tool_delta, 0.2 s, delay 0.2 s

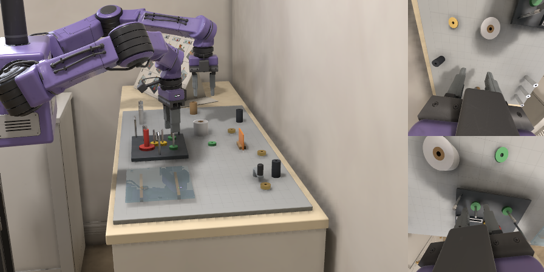R -108 506 1602, 0 100 0, 45 0 -89, 35. L -9 445 1790, 0 100 0, -100 0 -6, 46. Base. Camera 574, -1 32 95, 100 2 0

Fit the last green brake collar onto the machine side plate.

R532575438500503510523 L510500491
